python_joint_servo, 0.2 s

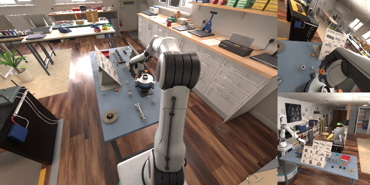R joints 23 21 86 18 71 -99, 670 -123 184, 0 -1 -100, 76 65 -1, 17, tips 21 46 176, 34 84 178, 9 83 178, -15 61 79, -31 60 72. Torso joints 460. Base. Head -22 45. Camera 18 125 689, 66 -27 -71, -37 -93 0
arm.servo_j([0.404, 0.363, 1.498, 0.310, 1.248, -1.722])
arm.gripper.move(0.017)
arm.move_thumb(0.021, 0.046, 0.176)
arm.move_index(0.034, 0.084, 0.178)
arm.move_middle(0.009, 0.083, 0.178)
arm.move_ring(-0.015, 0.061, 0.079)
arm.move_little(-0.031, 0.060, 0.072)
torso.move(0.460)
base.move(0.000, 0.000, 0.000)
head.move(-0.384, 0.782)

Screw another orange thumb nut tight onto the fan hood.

arm.servo_j([0.406, 0.363, 1.508, 0.326, 1.231, -1.726])
arm.gripper.move(0.002)
arm.move_thumb(0.023, 0.063, 0.171)
arm.move_index(0.032, 0.075, 0.175)
arm.move_middle(0.009, 0.076, 0.175)
arm.move_ring(-0.015, 0.061, 0.080)
